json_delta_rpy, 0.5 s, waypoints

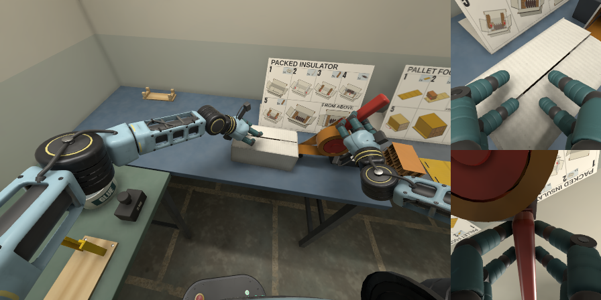R 507 -449 1046, 96 -28 0, 26 85 46, 15, tips 18 -17 130, 19 14 130, -19 16 131, -19 -15 130. L 596 -158 941, 37 -67 -64, -88 -48 0, 43, tips 19 33 131, 19 -26 130, -19 -16 127, -19 25 129. Base. Head -6 50. Camera 127 -11 1410, 64 -7 -77, -10 -99 0

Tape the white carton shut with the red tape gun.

{"right": {"position": {"x": 4.0, "y": 8.0, "z": 2.9}, "rotation": {"roll": 1.0, "pitch": -0.1, "yaw": 0.5}, "grip": 0.00, "thumb": {"thumb_x": 0.5, "thumb_y": 28.0, "thumb_z": -14.3}, "index": {"index_x": 0.0, "index_y": -37.9, "index_z": -27.0}, "middle": {"middle_x": 0.0, "middle_y": -41.5, "middle_z": -30.2}, "ring": {"ring_x": 0.0, "ring_y": 40.1, "ring_z": -29.0}}, "left": {"position": {"x": 2.6, "y": 1.1, "z": -4.3}, "rotation": {"roll": 0.1, "pitch": -0.1, "yaw": 0.0}, "grip": 0.54, "thumb": {"thumb_x": 0.0, "thumb_y": 5.3, "thumb_z": 0.2}, "index": {"index_x": 0.0, "index_y": -11.5, "index_z": 0.9}, "middle": {"middle_x": 0.0, "middle_y": -44.4, "middle_z": 1.4}, "ring": {"ring_x": 0.0, "ring_y": 25.7, "ring_z": 1.1}}, "base": {"forward": 0.1, "left": 0.0, "turn_left": 0.0}}
